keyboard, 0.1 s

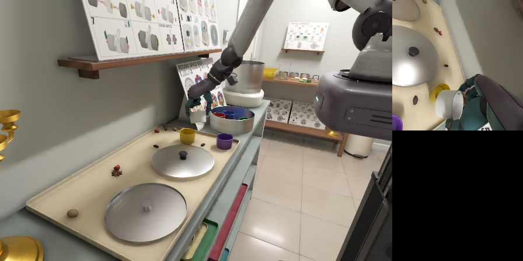R 18 280 813, 0 97 24, -97 5 -22, 37, tips 15 11 124, 15 83 125, 6 45 63, -10 43 56, -22 42 51. Base. Camera 400, 2 40 92, 100 -4 0

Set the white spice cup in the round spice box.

> d17 r1 w17 i2 q2 j1 x15
